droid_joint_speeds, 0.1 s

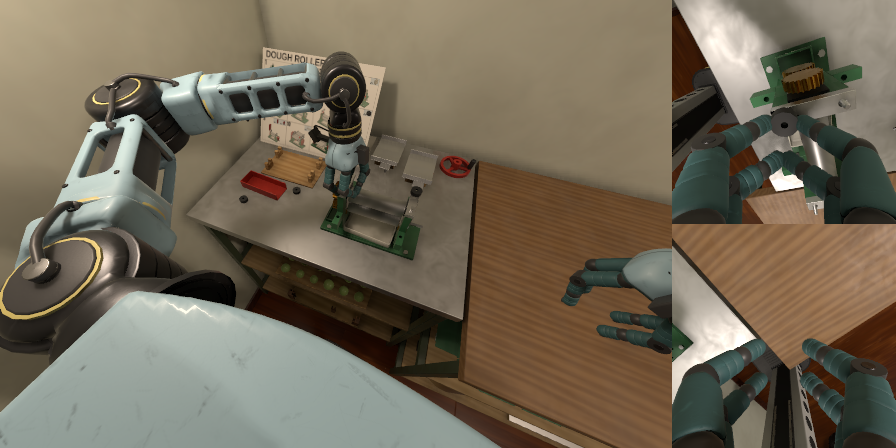R joints 86 73 -70 127 -81 103 -4, 371 -265 214, 0 0 -100, -51 -86 0, 32, tips 19 -24 131, 19 24 131, -19 24 131, -19 -25 131. L joints 91 54 -85 111 -82 90 47, 439 177 174, -3 -11 -99, 98 -18 -1, 17, tips 19 17 130, 19 -17 131, -19 -6 127, -19 5 127. Torso joints 710. Base. Head 29 56. Camera 116 33 558, 49 27 -83, 48 -88 0

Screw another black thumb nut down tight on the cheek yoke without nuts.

[0.00, 0.00, 0.00, 0.00, 0.00, 0.00, 0.00, 0.71, 0.000, 0.000, 0.000, 0.000, 0.000, 0.000, 0.000, 0.000, 0.000, 0.000, 0.000, 0.000, 0.04, -0.04, -0.05, -0.05, 0.08, 0.19, -2.17, 0.98, 0.000, 0.000, 0.000, 0.000, 0.000, 0.000, 0.000, 0.000, 0.000, 0.000, 0.000, 0.000, -0.001, 0.000, 0.000, 0.00, 0.00, 0.00]
